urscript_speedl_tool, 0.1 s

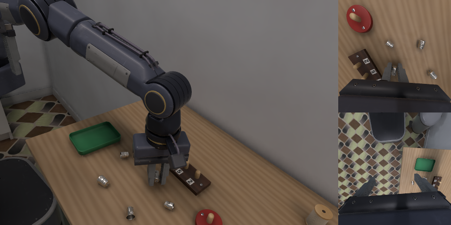R -308 217 371, 0 100 0, 65 0 76, 110. L 20 434 358, 0 100 -1, -98 0 -21, 16. Camera 460, 6 57 82, 99 -11 0

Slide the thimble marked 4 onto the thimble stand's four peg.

speedl(in_tool([0.000, 0.000, 0.000, 0.00, 0.00, 0.00]), a=5) # right
rq_move(0) # right
speedl(in_tool([-0.004, -0.004, -0.040, 0.00, 0.00, 0.00]), a=5) # left
rq_move(226) # left
